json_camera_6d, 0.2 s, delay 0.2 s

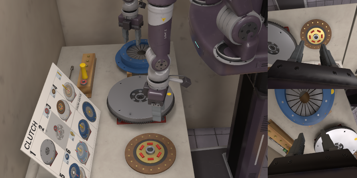R -7 -214 1528, 6 76 65, 90 24 -36, 48. L 84 78 1180, 5 76 65, -26 64 -73, 46. Base. Camera 1023, -6 -76 -65
{"right": {"position": [-0.007, -0.214, 1.528], "rotation": [0.430, -0.608, 0.667, 0.901, 0.240, -0.362], "gripper": 0.048}, "left": {"position": [0.084, 0.078, 1.180], "rotation": [0.964, 0.128, -0.232, -0.259, 0.636, -0.727], "gripper": 0.046}, "base": [0.000, 0.000, 0.000]}

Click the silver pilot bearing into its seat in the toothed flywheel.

{"right": {"position": [-0.007, -0.215, 1.528], "rotation": [0.430, -0.608, 0.667, 0.901, 0.240, -0.362], "gripper": 0.048}, "left": {"position": [0.084, 0.077, 1.180], "rotation": [0.964, 0.129, -0.231, -0.259, 0.635, -0.728], "gripper": 0.046}, "base": [0.029, 0.015, -0.086]}
